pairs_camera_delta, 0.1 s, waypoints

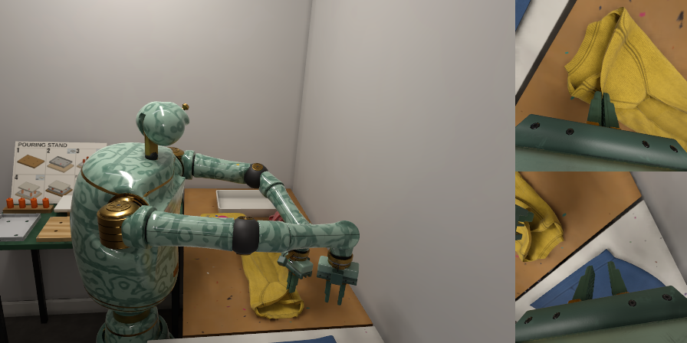R 221 369 1187, -7 94 34, 96 15 -23, 25. L 112 389 1364, -15 94 32, -56 -34 75, 2. Base. Camera 878, 7 -94 -34

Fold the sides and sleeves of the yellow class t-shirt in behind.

R: position x=+0 y=+0 z=+0 | L: position x=+5 y=+17 z=+8 rotation rx=+0.2 ry=-1.1 rz=-1.1 grip=-2 | base forward=+0 left=+0 turn_left=-0.1
